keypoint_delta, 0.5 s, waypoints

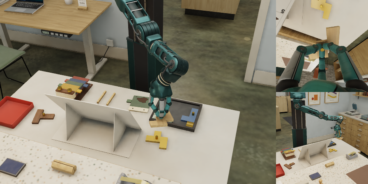R 63 913 989, -2 97 -23, 89 -9 -45, 6, tips 0 -10 151, 9 5 152, -12 7 152. Base. Camera 1995, -2 62 78, 100 4 0

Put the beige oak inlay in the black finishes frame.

R540573550512507523501492471t500521486i469485475m533484472 B500500500
